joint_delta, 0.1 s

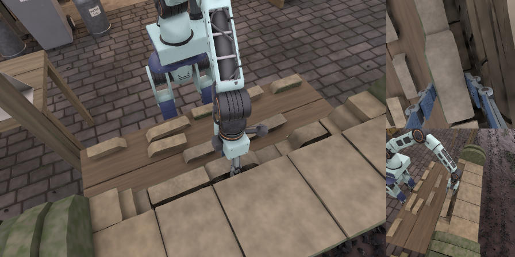R joints -6 50 -16 76 15 55 77, 630 -37 254, 1 0 -100, 100 -1 1, 59. Torso joints 425. Base. Camera 918 -203 919, -57 13 -81, 36 93 -10

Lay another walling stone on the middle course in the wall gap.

R505501500502500496495486 B500500500
